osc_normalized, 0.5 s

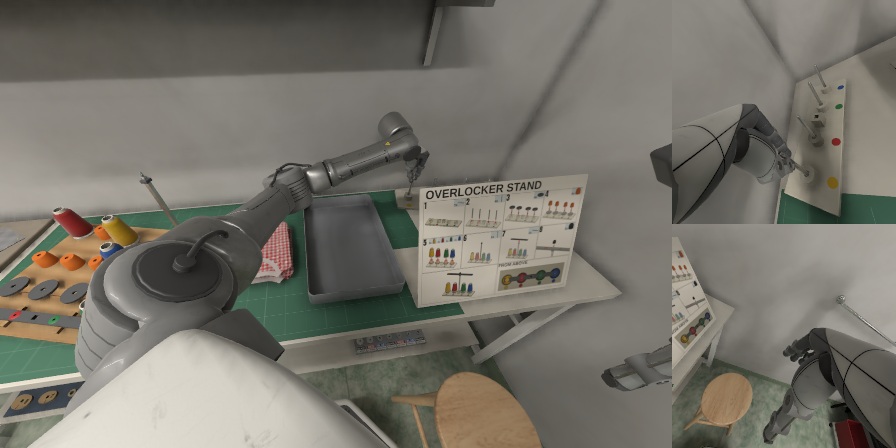R 349 -161 323, 0 0 -100, 54 -84 0, 104, tips 9 -10 133, 25 112 135, 7 113 135, -11 113 131. L 835 267 109, 9 -3 -100, -95 28 -10, 0, tips 17 -40 134, 18 -60 136, 7 -49 67, -11 -47 60. Base. Camera 120 52 554, 56 45 -70, 62 -78 0

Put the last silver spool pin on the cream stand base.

[0.000, 0.000, 0.000, 0.000, 0.000, 0.000, -1.00, 0.000, 0.000, 0.000, 0.000, 0.000, 0.000, 0.000, 0.000, 0.000, 0.000, 0.000, 0.000, 0.003, 0.004, -0.070, 0.000, 0.000, 0.000, 1.00, -0.013, 0.040, 0.010, -0.007, -0.045, 0.015, 0.000, 0.000, 0.000, 0.000, 0.000, 0.000, 0.000, 0.000, 0.000]
